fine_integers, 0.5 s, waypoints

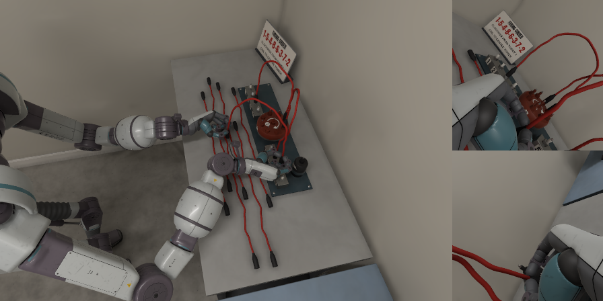R 931 -274 931, 93 28 -24, 25 -96 -13, 0, tips 22 46 133, 27 70 135, 9 56 78. L 805 -73 921, 60 -77 -23, -76 -63 12, 0, tips 23 -45 133, 27 -71 136, 9 -56 78. Base. Camera 491 -655 1835, 24 47 -85, 89 -46 0
93093,-27366,93124,-22832,-1794,-17534,0,2167,4648,13259,2707,7048,13542,881,5616,7798,80456,-7291,92092,19183,-7907,14234,0,2308,-4508,13344,2700,-7053,13611,877,-5616,7838,0,0,0

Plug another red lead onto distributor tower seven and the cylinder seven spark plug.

93064,-27275,93147,-22841,-1820,-17543,0,2471,5242,13062,2806,6352,13245,882,5569,7810,80423,-7298,92092,19184,-7919,14220,0,2531,-5194,13065,2828,-6338,13261,879,-5614,7848,4,5,-1
